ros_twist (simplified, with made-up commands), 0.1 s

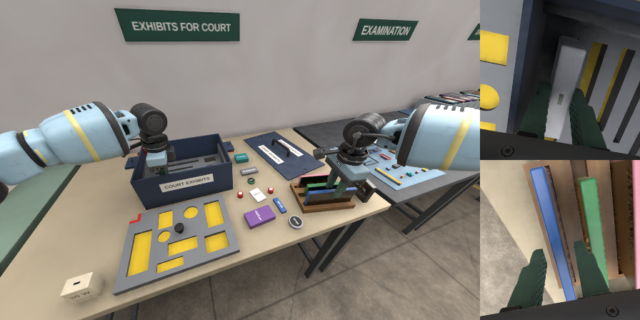R 556 -299 935, 0 0 -100, 99 12 0, 31. L 599 252 943, -2 6 -100, 95 31 0, 22. Base. Head 0 37. Camera 204 0 1318, 80 0 -60, 0 -100 0

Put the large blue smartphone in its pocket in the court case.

right_twist: {linear: {x: 0.004, y: 0.008, z: -0.010}, angular: {x: 0.00, y: 0.00, z: 0.00}}
right_gripper: {position: 0.000}
left_twist: {linear: {x: 0.004, y: -0.018, z: -0.004}, angular: {x: 0.00, y: 0.00, z: 0.00}}
left_gripper: {position: 0.012}
cmd_vel: {linear: {x: 0.000, y: 0.000}, angular: {z: 0.00}}
head: {pan: 0.00, tilt: 0.00}
